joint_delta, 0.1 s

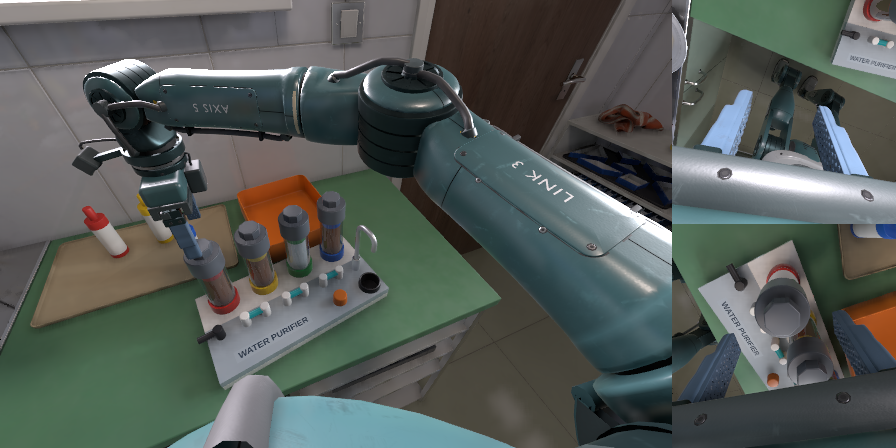R joints 99 -12 -96 55 -78 89 150, 484 121 1042, 0 1 -100, 99 10 0, 84. L joints 155 66 -119 123 -53 103 72, 301 277 1203, 1 -1 -100, 29 -96 1, 56. Torso joints 428. Base. Camera 110 -21 1361, 71 -18 -68, -25 -97 0

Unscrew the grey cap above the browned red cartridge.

R493501494503497491532468 B500500500
